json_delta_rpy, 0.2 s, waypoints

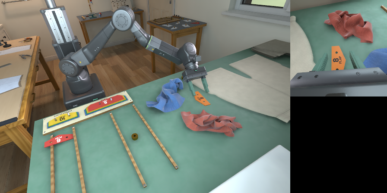R 600 541 824, 74 -13 -66, -16 -99 1, 63. Base. Camera 1059 56 1302, -73 30 -61, 43 90 -8

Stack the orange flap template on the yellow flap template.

{"arm": {"position": {"x": 0.0, "y": 0.0, "z": -10.0}, "rotation": {"roll": 0.2, "pitch": 0.0, "yaw": -0.5}}, "base": {"forward": 0.0, "left": -0.4, "turn_left": 0.0}}
